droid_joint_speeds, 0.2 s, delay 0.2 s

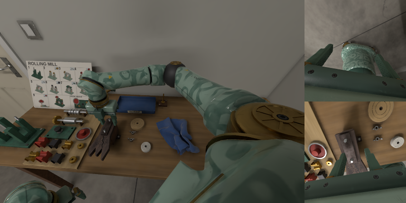R joints 86 35 -85 96 -134 110 -105, 500 -159 951, -1 -1 -100, -77 -64 1, 48. L joints 13 -5 -16 105 56 -147 75, 391 129 779, 0 0 -100, 0 -100 0, 110. Torso joints 332. Base. Head -46 42. Camera 127 -60 1375, 52 -53 -67, -72 -70 0

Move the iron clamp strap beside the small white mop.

[0.00, -0.01, 0.00, -0.01, 0.00, 0.00, 0.00, 0.57, 0.00, 0.00, 0.00, -0.01, 0.00, 0.01, -0.01, 0.00, 0.000, 0.000, 0.000, 0.00, 0.00, 0.00]
